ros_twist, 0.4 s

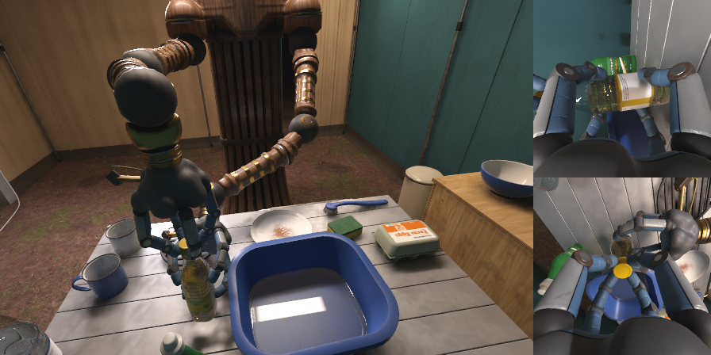R 927 -208 223, 0 0 -100, -45 89 0, 31, tips 0 -25 178, 26 0 178, 1 25 178, -24 0 178. L 918 -209 87, 98 -9 -20, -20 -70 -69, 81, tips 0 51 178, 50 1 178, -1 -50 178, -50 1 178. Camera 1319 -87 583, -86 9 -50, 14 99 -5

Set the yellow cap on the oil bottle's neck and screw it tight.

right_twist: {linear: {x: 0.000, y: -0.001, z: 0.000}, angular: {x: -0.02, y: 0.02, z: -1.78}}
right_gripper: {position: 0.015}
right_thumb: {thumb_x: 0.000, thumb_y: 0.000, thumb_z: 0.000}
right_index: {index_x: 0.000, index_y: 0.000, index_z: 0.000}
right_middle: {middle_x: 0.000, middle_y: 0.000, middle_z: 0.000}
right_ring: {ring_x: 0.000, ring_y: 0.000, ring_z: 0.000}
left_twist: {linear: {x: 0.000, y: 0.000, z: 0.000}, angular: {x: 0.00, y: 0.00, z: 0.00}}
left_gripper: {position: 0.066}
left_thumb: {thumb_x: 0.000, thumb_y: 0.000, thumb_z: 0.000}
left_index: {index_x: 0.000, index_y: 0.000, index_z: 0.000}
left_middle: {middle_x: 0.000, middle_y: 0.000, middle_z: 0.000}
left_ring: {ring_x: 0.000, ring_y: 0.000, ring_z: 0.000}
